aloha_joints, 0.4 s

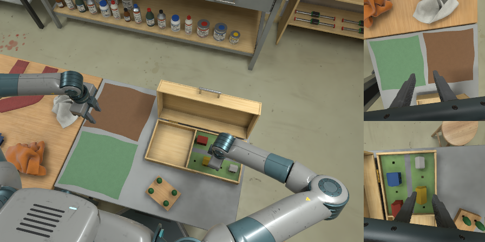R joints 82 56 -108 126 -110 72 -5, 460 -277 141, 3 2 -100, -98 19 -2, 43. L joints 91 56 -98 125 -94 83 -20, 494 275 254, 0 0 -100, 100 1 0, 49. Torso joints 840. Base. Camera 137 -209 1265, 39 10 -92, 26 -97 0
[1.585, 0.973, -1.713, 2.174, -1.644, 1.455, -0.356, 0.38, 1.429, 0.984, -1.881, 2.206, -1.923, 1.254, -0.093, 0.34, 0.840, 0.000, 0.000, 0.000]

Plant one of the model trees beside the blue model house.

[1.585, 0.973, -1.713, 2.174, -1.644, 1.455, -0.356, 0.38, 1.439, 0.966, -1.899, 2.231, -1.911, 1.279, -0.241, 0.34, 0.840, 0.000, 0.000, 0.000]
